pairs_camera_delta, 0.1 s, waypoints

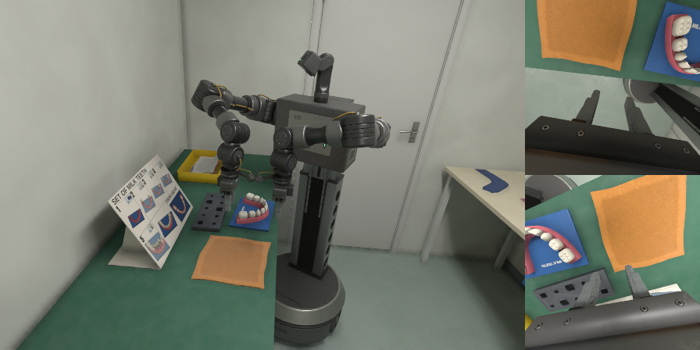R -126 113 1190, -6 90 43, -17 41 -90, 45. L 61 136 1165, -6 90 43, 17 -41 89, 45. Base. Camera 1588, 6 -90 -43

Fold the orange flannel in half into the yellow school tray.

R: position x=+0 y=+0 z=+0 rotation rx=-0.1 ry=+0.0 rz=+0.0 | L: position x=+0 y=+0 z=+0 rotation rx=-0.4 ry=+0.2 rz=+0.2 | base forward=+0 left=+0 turn_left=+1.2
